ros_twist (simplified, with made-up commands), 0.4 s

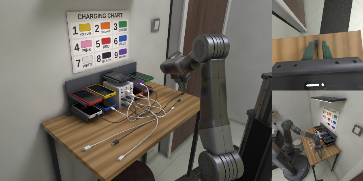R -117 -553 908, -45 -23 -87, -45 89 0, 23. Camera 550 414 1384, -31 -86 -41, -94 34 2

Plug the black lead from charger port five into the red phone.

twist: {linear: {x: -0.008, y: -0.020, z: -0.089}, angular: {x: 0.00, y: 0.00, z: 0.00}}
gripper: {position: 0.023}
